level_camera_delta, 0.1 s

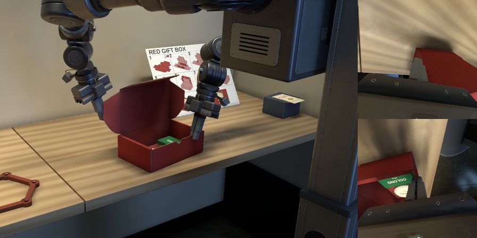R 70 518 1301, -24 94 -25, 72 0 -69, 3. L -219 443 1253, 28 95 16, 65 -31 69, 0. Base. Camera 590, 1 33 94, 100 -4 0

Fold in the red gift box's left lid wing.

R500504500500500500497 L512502482512498507500 B500500500
